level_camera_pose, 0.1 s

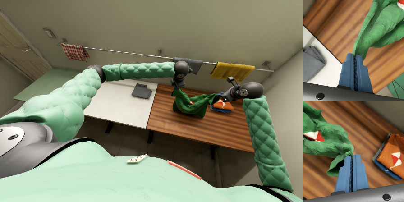R 467 546 445, -9 83 55, 80 -28 54, 2. L 181 543 525, 11 95 30, 29 26 -92, 2. Base. Camera 896, 0 81 59, 100 0 0
R617636361491583555580472554002 L545636381511595530529526408002 B500500500

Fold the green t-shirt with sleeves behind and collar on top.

R618634363488581557572468561003 L540633384510593534522531408000
